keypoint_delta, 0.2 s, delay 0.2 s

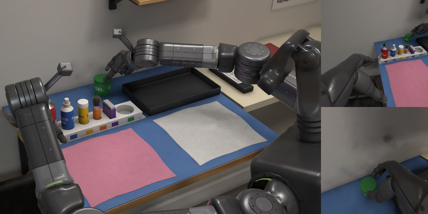R -125 803 1466, -63 77 8, 11 0 99, 46, tips 15 17 125, 24 77 126, 6 77 126, -10 40 66, -21 39 59. L -225 690 985, 33 89 31, 69 -1 -72, 96, tips 15 12 123, 21 -106 124, 4 -106 125, -13 -107 122, -28 -104 102. Base. Camera 880, 3 53 85, 100 -5 0

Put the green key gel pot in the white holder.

R485519501498499481503499519t500490500i500509500m500509500r500500500l500500500 L500500500 B500500500
